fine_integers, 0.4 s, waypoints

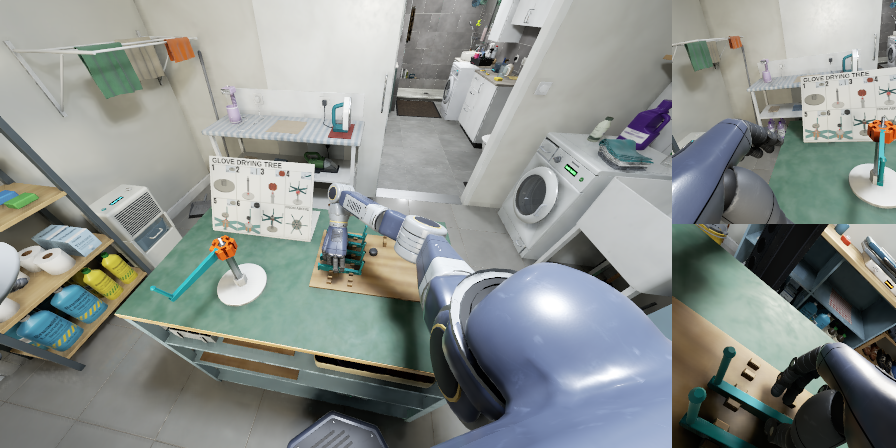R 495 -282 910, -4 3 -100, -78 63 5, 21, tips 15 29 124, 24 65 126, 7 65 125, -10 41 66, -21 39 60. L 515 350 1169, 15 -58 -80, -92 21 -32, 96, tips 15 12 123, 21 -106 124, 4 -106 125, -13 -107 122, -28 -104 102. Base. Camera 106 -41 1533, 63 -36 -69, -50 -87 0
49530,-28210,90956,13486,-28132,-642,2111,1535,2867,12435,2415,6477,12565,675,6480,12526,-961,4056,6622,-2140,3913,5955,51538,34989,116858,16219,-22560,8608,9600,1503,1205,12306,2108,-10571,12421,398,-10625,12529,-1253,-10688,12155,-2813,-10439,10220,0,0,0

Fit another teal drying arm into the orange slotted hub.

49511,-28252,88571,13505,-28176,-542,2111,1543,2837,12441,2417,6519,12562,674,6485,12523,-963,4060,6637,-2076,3954,5918,51549,34987,116856,16222,-22566,8602,9600,1501,1205,12307,2112,-10571,12422,396,-10625,12529,-1256,-10688,12156,-2816,-10439,10221,7,4,1
